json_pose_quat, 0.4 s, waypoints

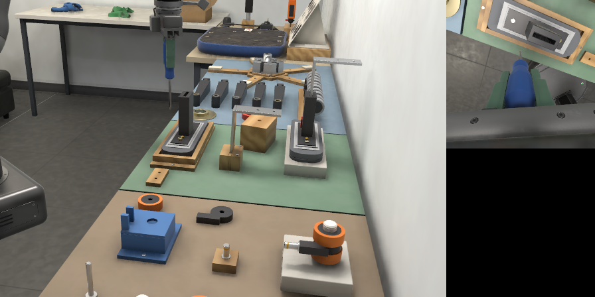R 581 -16 982, 0 0 -100, -48 -88 0, 27. Base. Camera -200 -957 1267, 67 63 -40, 70 -72 3
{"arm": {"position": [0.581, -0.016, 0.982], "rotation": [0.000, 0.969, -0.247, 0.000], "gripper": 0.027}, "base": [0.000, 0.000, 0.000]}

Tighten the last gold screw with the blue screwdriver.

{"arm": {"position": [0.543, -0.039, 0.986], "rotation": [0.000, 0.989, 0.150, 0.000], "gripper": 0.000}}
